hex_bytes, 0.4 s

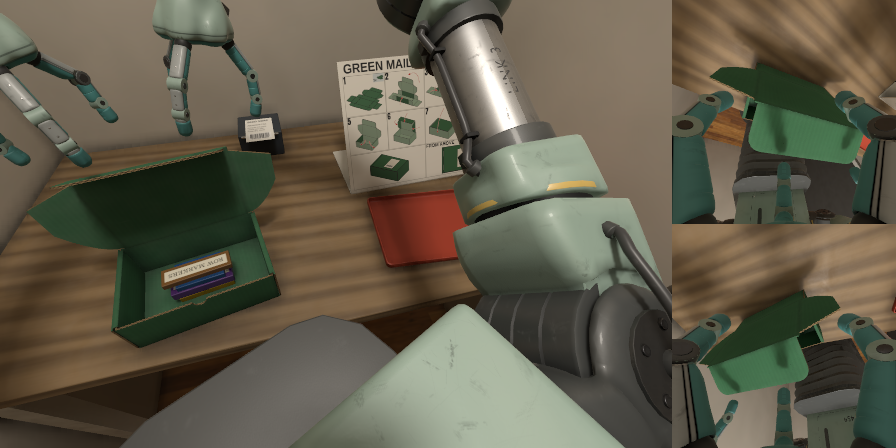R -196 213 419, -12 98 -17, 82 0 -57, 126, tips 0 -71 147, 62 35 147, -61 35 147. L -356 213 335, 18 98 -2, 25 -3 97, 121, tips 0 68 147, 59 -34 147, -59 -34 147. Base. Head -36 49. Camera 1303, 0 75 66, 100 0 0

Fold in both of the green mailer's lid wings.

7907A98478008008001E380080080080080080080080080088F82F80D8047CE7561E280080C80080F7F88007ED7FA801800800800800800
